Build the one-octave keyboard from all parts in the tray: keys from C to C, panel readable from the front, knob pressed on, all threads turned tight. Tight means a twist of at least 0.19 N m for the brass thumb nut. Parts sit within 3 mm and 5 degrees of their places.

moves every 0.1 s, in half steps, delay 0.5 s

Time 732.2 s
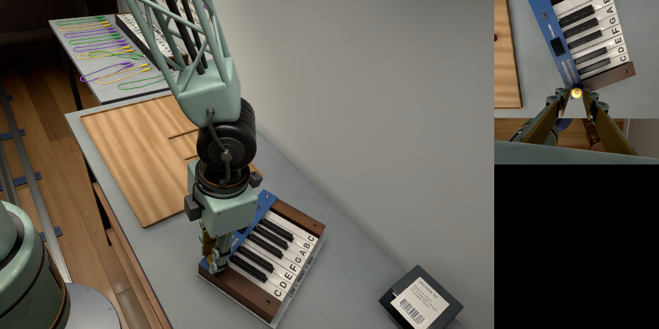C543 R507659343500600500553500415033e450472342

R500500500500418500500
R500500500500418500500
R500500500500418500500
R500500500500418500500
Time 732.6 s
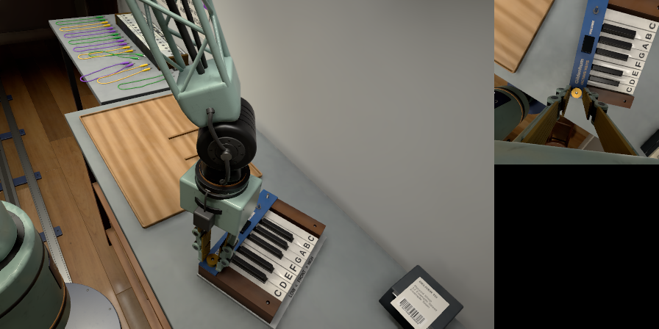C543 R507659343500600500592500460033e450471342

R500500500500418500500
R500500500500418500500
R500502500500420500500
R500502500500418500500
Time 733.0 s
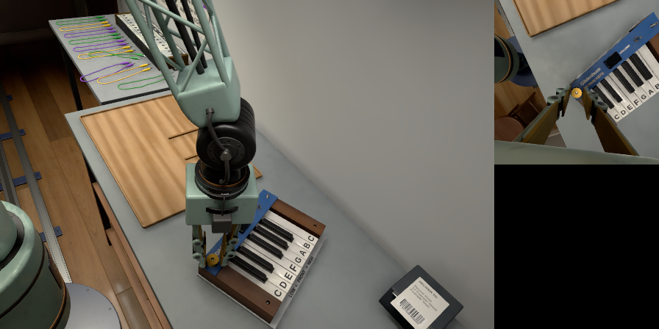C543 R507660343500600500598500520033e450471342

R500500500500418500500
R500500500500418500500
R500500500500418500500
R500500500500418500500
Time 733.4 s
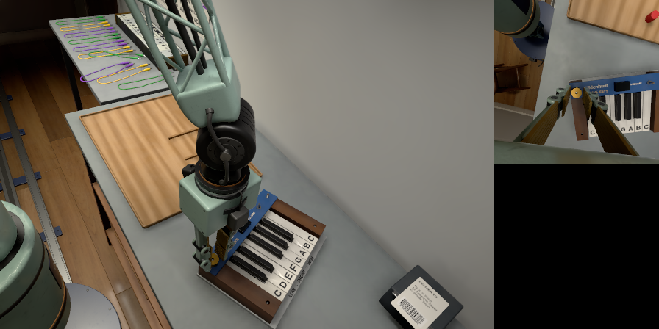C543 R507660343500600500569500572033e450471342

R500500500500418500500
R500500500500418500500
R500500500500420500500
R500500500500420500500
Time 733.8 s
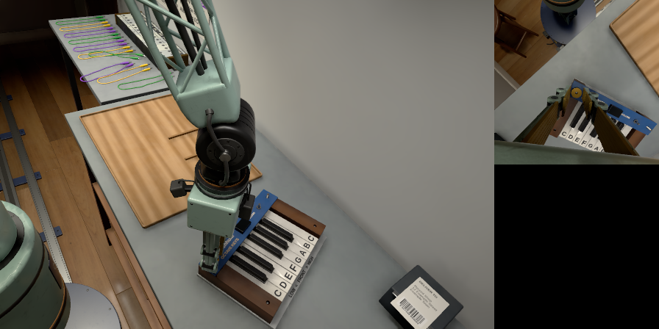C543 R507660343500600500515500599033e450472342

R500502500500418500500
R500502500500418500500
R500500500500418498500
R500500500500418498500
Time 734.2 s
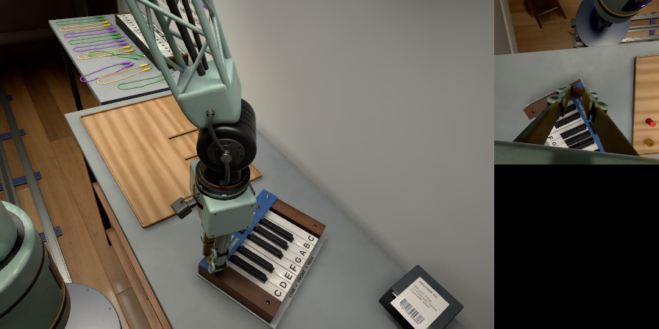C543 R507660343500600500455500590033e450472342

R500500500500418500500
R500500500498418500500
R500500500500418500500
R500500500500418500500
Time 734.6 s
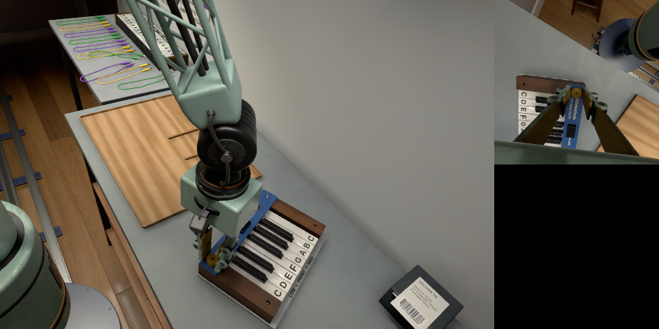C543 R507660343500600500412500548033e451472342

R502502498500418500500
R500500500500420500500
R500500500500420500500
R500500500500418500500
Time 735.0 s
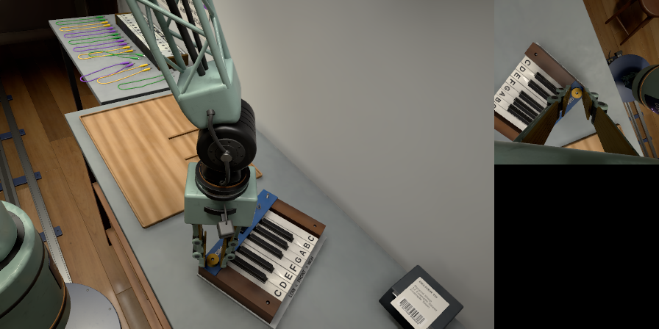C543 R507660343500600500401500489033e451472342

R500500500500418500500
R500500500500420500487
R500500500500460500500
R500500500500526500500
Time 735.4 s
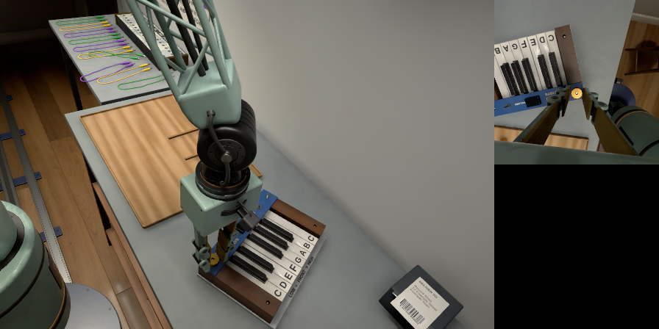C543 R507660343500600500424500434033e451472342

R500500500500570500500
R500500500500582500500
R500500500500584500500
R500500502500584500490
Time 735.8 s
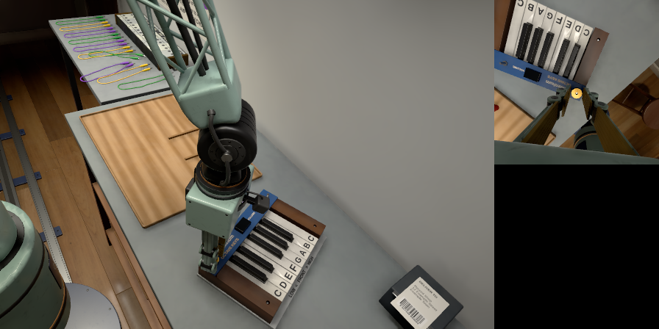C543 R507660343500600500473500404031e451472342

R500500502500582500500
R500500502500582500500
R500500500500582500500
R500500502500582500500
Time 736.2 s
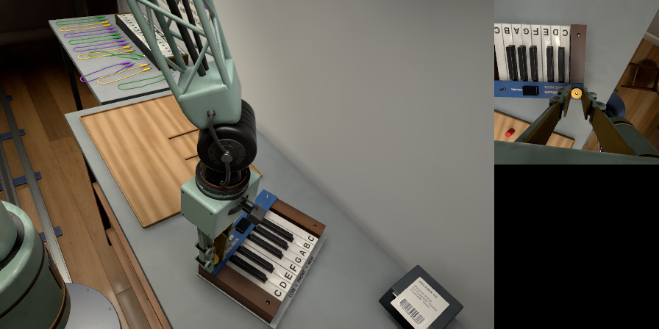C543 R507660343500600500431500427026e451472342

R500500502500582500500
R500500502500582500500
R502500502500582500500
R502500502500582500500
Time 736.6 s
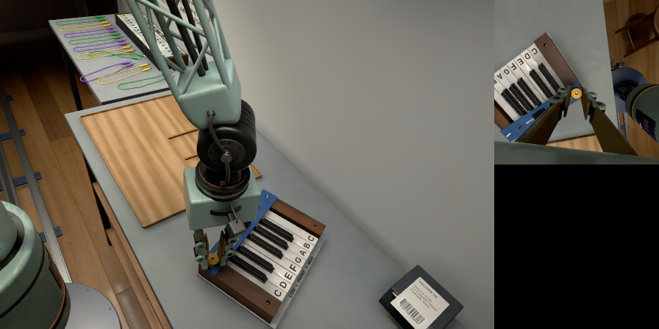C543 R507660343500600500402500480026e451472342

R502500502500582500500
R502500500500582500500
R502500500500582500500
R502500500500582500500
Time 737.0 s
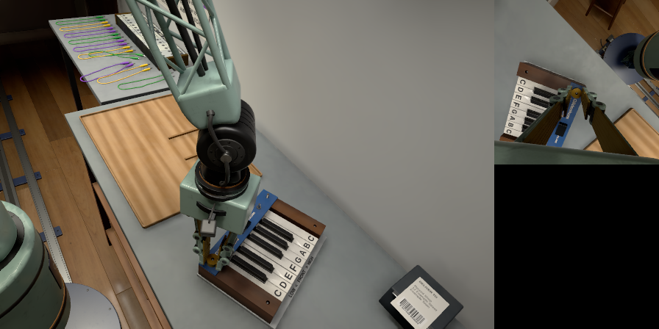C543 R507660343500600500408500540026e451472342

R502500502500582500500
R502500500500582500500
R502500500500582500500
R502500500500582500500
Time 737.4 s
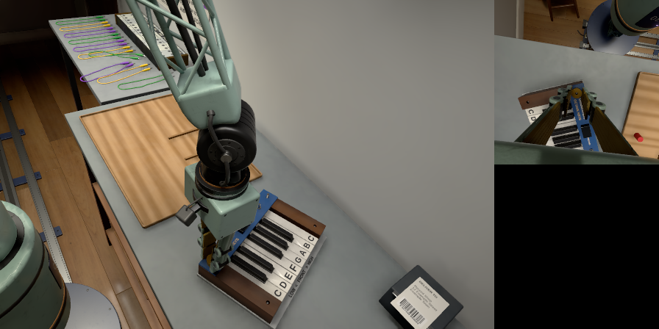C543 R507660343500600500448500585026e451472342

R502500500500582500500
R502500500500582500500
R502500500500582500500
R502498500500582500500
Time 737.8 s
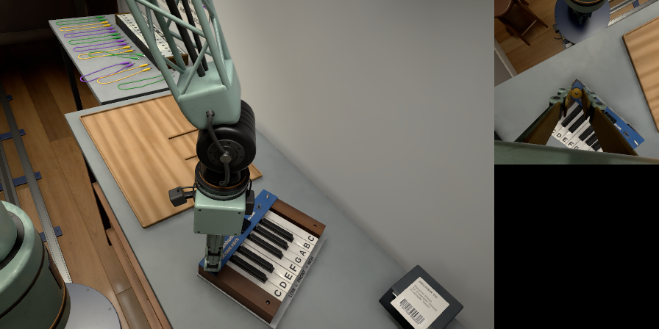C543 R507660343500600500506500600026e451472342

R502498500500580500500
R502498500500582500500
R502498500500582500500
R502498500500582500500
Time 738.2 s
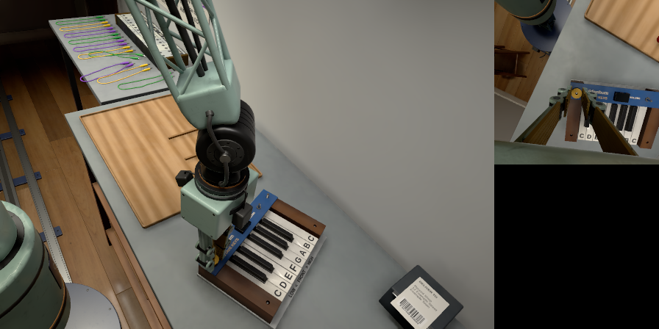C543 R507660343500600500563500578026e451472342

R500498500500582500500
R500498500500582500500
R500498500500582500500
R500498500500582500500
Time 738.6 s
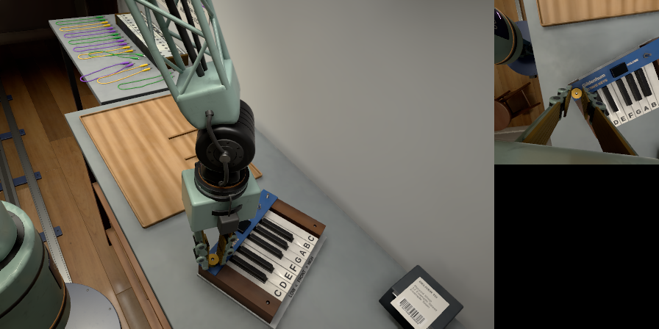C543 R507660343500600500596500528026e451472342

R500498500500582500500
R500498500500582500500
R500498500500582500500
R500498500500582500500
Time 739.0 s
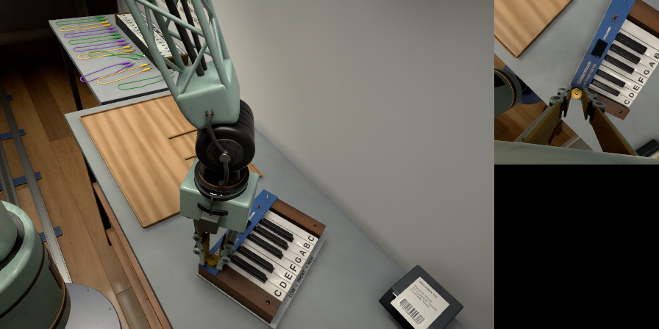C543 R507660343500600500595500468026e451472342

R500498500500572500500
R500498500500542500500
hold
hold
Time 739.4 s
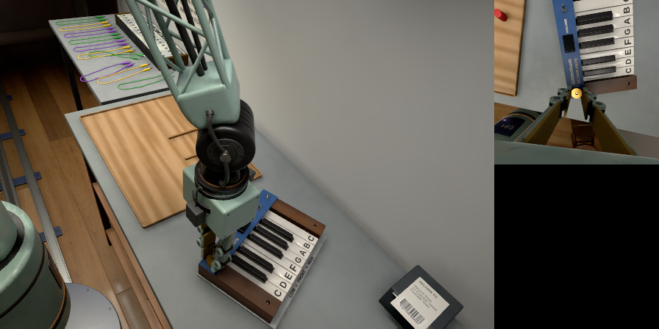C543 R507660343500600500559500419026e451472342

R500498500500464500510
R500498500500430500506
R500498500500416500500
R500498500500414500500
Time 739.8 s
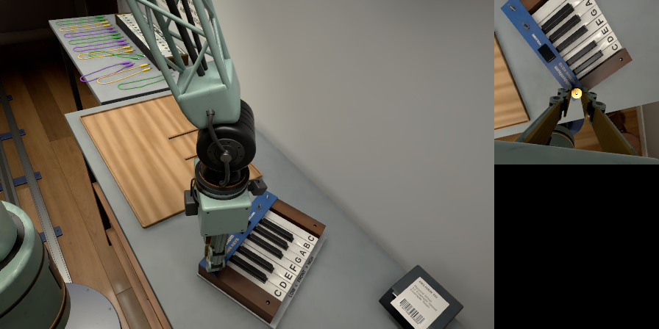C543 R507660343500600500522500402026e451472343

R500500500500414500500
R500500500500416502500
R498500500500418502500
R500500500500418500500
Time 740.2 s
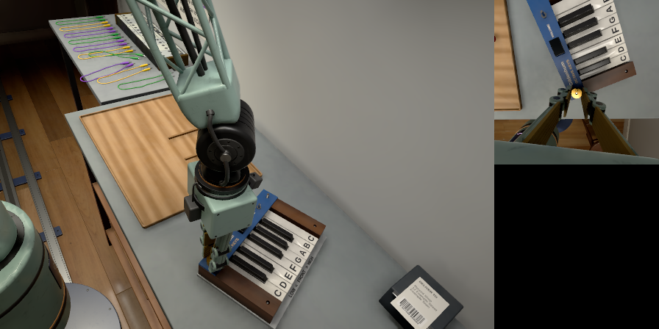C543 R507660343500600500552500415030e451472343

R500500500500418500500
R500500500500418500500
R500500500500420500500
R498500500500420500500
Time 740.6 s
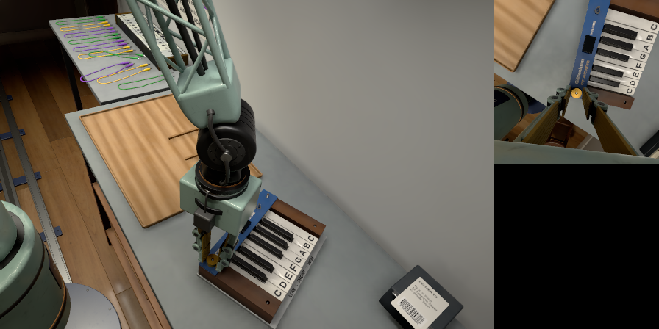C543 R507660343500600500592500462032e451472342

R500500500500420500500
R500500500500420500500
R500500500500420500500
R500500500500420500500
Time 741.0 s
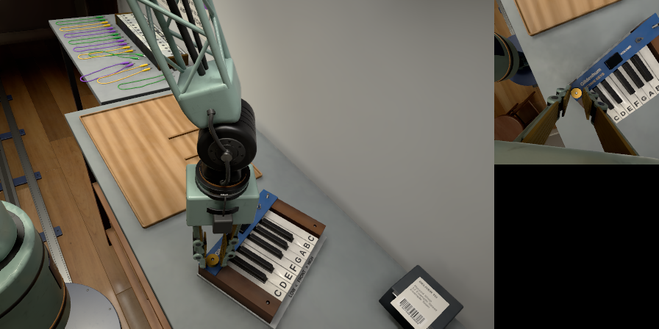C543 R507660343500600500598500522032e451472342

R500500500500418500500
R500500500500420500500
R500500500500420500500
R500500500500420500500
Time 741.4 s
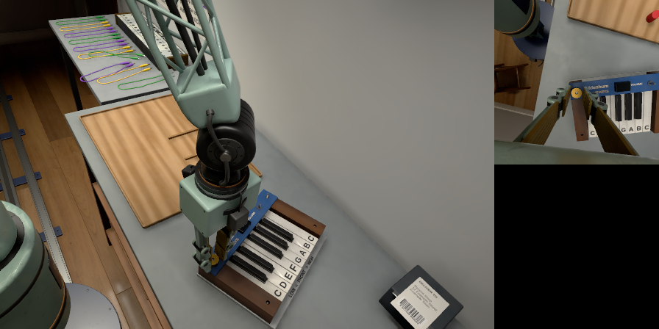C543 R507660343500600500569500573032e451472342

R500500500500418500500
R500500500500420500500
R500500498500420500500
R500500498500420500500
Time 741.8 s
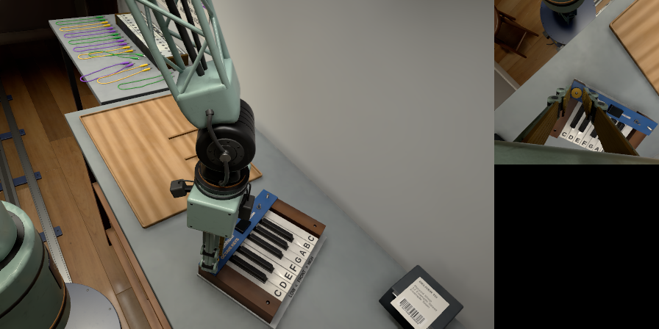C543 R507660343500600500516500599032e451472342

R500500500500418500500
R500500502500418500500
R500500500500420500500
R500500500500436500500
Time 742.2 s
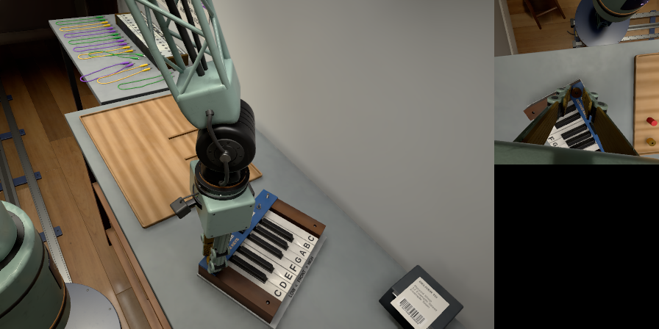C543 R507660343500600500457500590032e451472342

R500500500500456500500
R500500500500470500500
R500500500500474500500
R500500500500474500500
